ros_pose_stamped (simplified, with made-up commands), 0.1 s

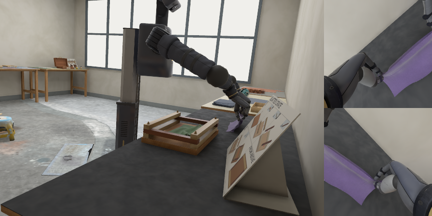R 542 -54 880, 1 0 -100, 99 -15 1, 0, tips 15 38 123, 20 53 124, 7 45 63, -10 43 56, -22 41 51. L 600 157 880, 0 0 -100, -93 38 0, 0, tips 14 -30 124, 18 -43 123, 6 -45 63, -10 -42 56, -22 -42 51. Base. Camera 198 -1388 1160, -8 98 -19, 99 9 8
right_pose: {position: {x: 0.5423, y: -0.0543, z: 0.8805}, orientation: {x: 0.758, y: 0.652, z: 0.004, w: 0.003}}
right_gripper: {position: 0.0000}
right_thumb: {thumb_x: 0.0149, thumb_y: 0.0384, thumb_z: 0.1230}
right_index: {index_x: 0.0198, index_y: 0.0529, index_z: 0.1244}
right_middle: {middle_x: 0.0066, middle_y: 0.0449, middle_z: 0.0628}
right_ring: {ring_x: -0.0100, ring_y: 0.0426, ring_z: 0.0557}
right_little: {little_x: -0.0218, little_y: 0.0415, little_z: 0.0512}
left_pose: {position: {x: 0.6003, y: 0.1568, z: 0.8802}, orientation: {x: 0.558, y: -0.830, z: -0.001, w: 0.001}}
left_gripper: {position: 0.0000}
left_thumb: {thumb_x: 0.0145, thumb_y: -0.0300, thumb_z: 0.1242}
left_index: {index_x: 0.0181, index_y: -0.0433, index_z: 0.1230}
left_middle: {middle_x: 0.0065, middle_y: -0.0447, middle_z: 0.0628}
left_ring: {ring_x: -0.0103, ring_y: -0.0420, ring_z: 0.0560}
left_little: {little_x: -0.0219, little_y: -0.0416, little_z: 0.0509}
base: {forward: 0.0000, left: 0.0000, turn_left: 0.000}

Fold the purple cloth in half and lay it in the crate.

right_pose: {position: {x: 0.5264, y: -0.0516, z: 0.9126}, orientation: {x: 0.758, y: 0.652, z: 0.001, w: -0.001}}
right_thumb: {thumb_x: 0.0168, thumb_y: 0.0533, thumb_z: 0.1172}
right_index: {index_x: 0.0196, index_y: 0.0387, index_z: 0.1180}
right_middle: {middle_x: 0.0065, middle_y: 0.0448, middle_z: 0.0631}
right_ring: {ring_x: -0.0101, ring_y: 0.0428, ring_z: 0.0552}
right_little: {little_x: -0.0214, little_y: 0.0415, little_z: 0.0513}
left_pose: {position: {x: 0.5837, y: 0.1597, z: 0.9122}, orientation: {x: 0.559, y: -0.829, z: 0.001, w: 0.001}}
left_thumb: {thumb_x: 0.0167, thumb_y: -0.0496, thumb_z: 0.1181}
left_index: {index_x: 0.0208, index_y: -0.0288, index_z: 0.1157}
left_middle: {middle_x: 0.0065, middle_y: -0.0445, middle_z: 0.0634}
left_ring: {ring_x: -0.0107, ring_y: -0.0436, ring_z: 0.0554}
left_little: {little_x: -0.0215, little_y: -0.0416, little_z: 0.0508}
